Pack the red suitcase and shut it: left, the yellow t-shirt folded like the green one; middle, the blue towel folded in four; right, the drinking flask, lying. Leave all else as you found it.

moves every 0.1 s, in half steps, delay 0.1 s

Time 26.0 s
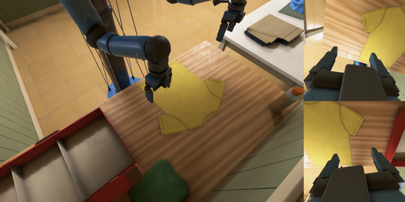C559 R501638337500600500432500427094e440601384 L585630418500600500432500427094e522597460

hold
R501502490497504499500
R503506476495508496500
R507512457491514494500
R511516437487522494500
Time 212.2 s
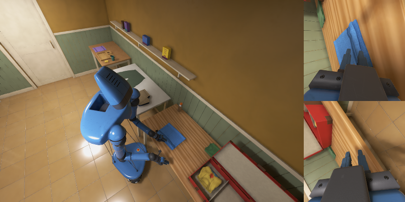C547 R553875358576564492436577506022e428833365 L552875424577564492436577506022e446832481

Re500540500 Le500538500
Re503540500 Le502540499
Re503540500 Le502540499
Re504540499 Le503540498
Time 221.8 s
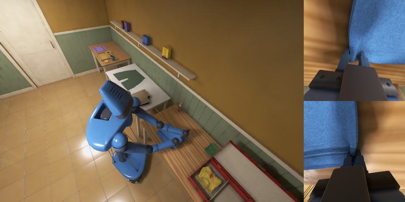C547 R575889411501599513561510421014e498838382 L613889441510597521439490579020e531823450

R492506506 L495506506498500501490
R495508506500500500495 L495506506498500501490
R495508506498500501495 L496508505500500500494
R495506506 L495508506500500500494
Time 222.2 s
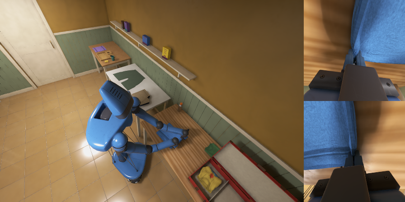C547 R574889412502599514561510421007e497839382 L613889442510597520439490579010e530824451

L496508505500500500495
L498508504500500500495
hold
R498508501
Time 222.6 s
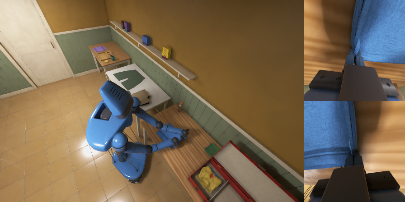C547 R574889413501599513561510421007e497839382 L612889442511597520439490579009e529826451

hold
L498508504
hold
L500508503
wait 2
R498496504 L499498506
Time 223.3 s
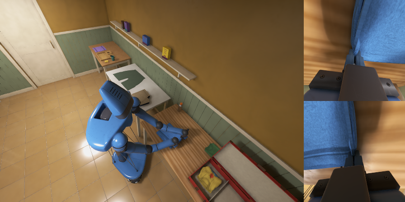C547 R574889413501599513561510421007e497839382 L612889442511597520439490579008e529826451

R495484506 L496488508498500501500
R493470511502500499500 L494476512497500500500
R490460513 L491464515496500498500
R487456515 L488458517494500495500
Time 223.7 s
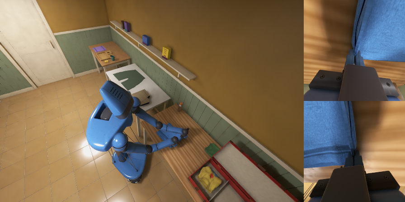C547 R573884415502599514561510421007e496839383 L611885444511598519439491579007e527829453

R484456518500500497500 L485458519494500495500
R482460522499500496500 L482460522492500496500
R481464525500500497500 L481462525492498496500
R480466526500500497500 L481466528492500496500
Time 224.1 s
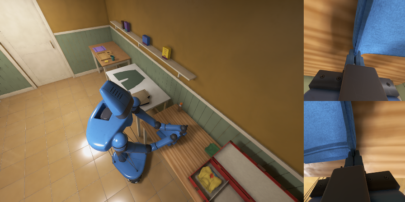C547 R570876418504599514561509421007e495840385 L608876448514598514439497579007e523834456

R478468527500500497500 L479470529491500495500
R476472528500500497500 L476472528492500493500
R476472531499500496500 L476472528492500493500
R475474532501500494500 L476474531491500495500
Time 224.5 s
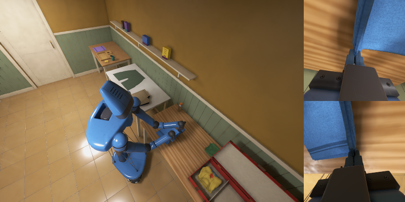C547 R565869424506599514561507421007e493841388 L603869454518598508439504579007e519839461

R473476534 L474476535491500495500
R473482534500500497500 L474482535489500493500
R473488534499502496500 L474488535489500493500
R471496535499500496500 L471496535491500495500
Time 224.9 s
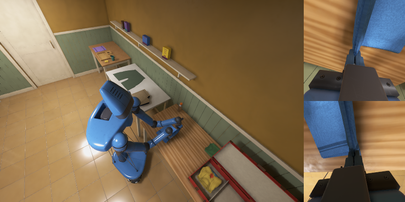C547 R560864432510599514561506421007e490842391 L598864461522597501439513579007e514844466

R471500535501500494500 L471500535491500495500
R471504535 L473504536489500493500
R470506536500500497500 L473506536489500493500
R471508535501500494500 L473510536489500493500
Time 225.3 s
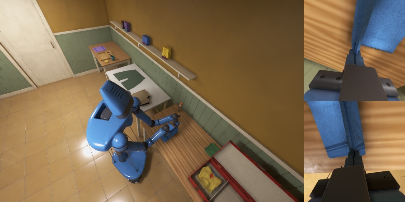C547 R552864441513598514561503421007e484844395 L591864470527596493441523577007e505850473

R473510534501500494500 L474512535489500493500
R473514534499500496500 L475514532491500495500
R475520532499500496500 L476518531491500495500
R476526528 L478526530491500495500
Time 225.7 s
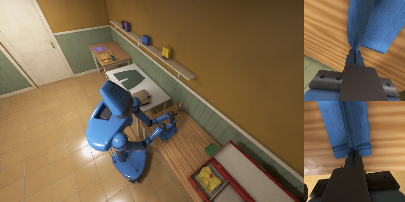C547 R546867449517598514561501421007e479846397 L585867478531594486442531575007e498854477

R477528526500500497500 L480530526491500495500
R483526521502500496500 L483526521494500495500
R488520514 L488518514495500496500
R494510505 L495510506
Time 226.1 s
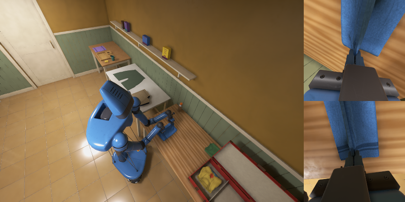C547 R543872454519597515561500421007e476848397 L581872483534592481443537574007e492856478

L500504503
hold
hold
R498500501499500498500 L500498500
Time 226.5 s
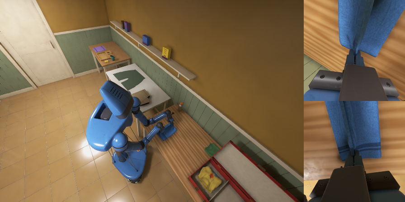C547 R542874454519597515561500421007e475848397 L580874484535592480443538573007e491857479

hold
R496504501 L497502502
R492508503 L494508505498500497500
R488514507499500498500 L489514509
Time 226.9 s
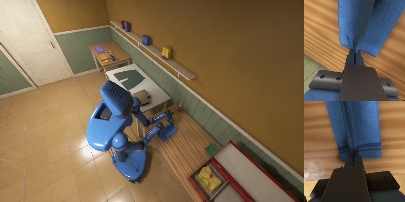C547 R542874455520597515561500421007e475848397 L580874484535592480443537573007e490857478

R485520509 L487520510498500497500
R485522509499500498500 L487522510496500495500
R487522510500500497500 L489522509
R491524507500500497500 L491524507498500497500
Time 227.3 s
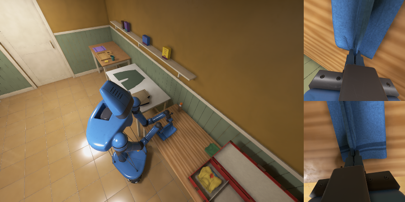C547 R538879457521597514561499421007e472850397 L577879486537590478444541572007e485859478

R491524505 L492524506
R492520503 L494520505
R495514504 L495514504499498498500
L498508504
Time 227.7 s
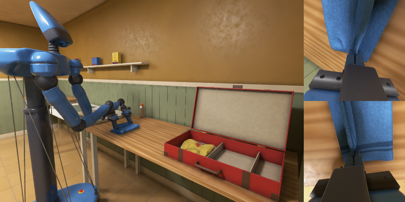C509 R418619599517597519580498440007e370586521 L446619637543590488427542554007e359595603

L501502502499500498500
R499500498
hold
L500500500
hold
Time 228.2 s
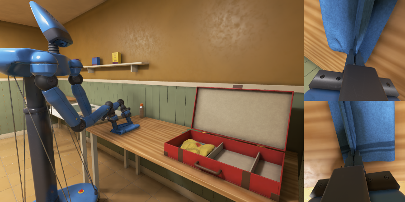C509 R417620599517597520580498440007e370587521 L446620638543589488427542554007e358595603

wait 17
R500500500499500498540 L500500500500500500540
R500500500499500498540 L500500500500500500540
R498500501500500500540 L502500499500500500540
R498500501500500500540 L502500499500500500536
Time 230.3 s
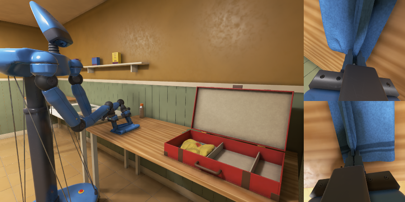C509 R417620599517597519580498440011e370587521 L446620638543589488427542554021e358595603

R500498500500500500532
hold
hold
hold
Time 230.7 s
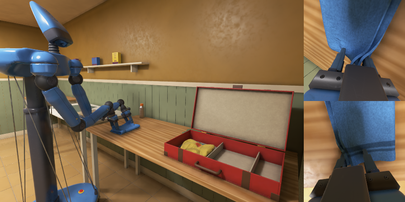C509 R417620599517597519580498440047e370587521 L446620638543589488427542554050e359595603

L498500501
R496500502503500501500 L494500502
R491500506503500503500 L491500506502500504500
R489500509505500507500 L489498509504500509500
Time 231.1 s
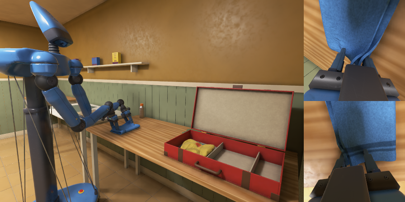C509 R416620599516597521580499440050e369587521 L445620638542590489427541554050e358595603

R485500510506498509500 L485496510506500510500
R483498511506500509500 L485494510506500510500
R485496510505500507500 L487492510506500510500
R489490509504500505500 L489488509508500510500
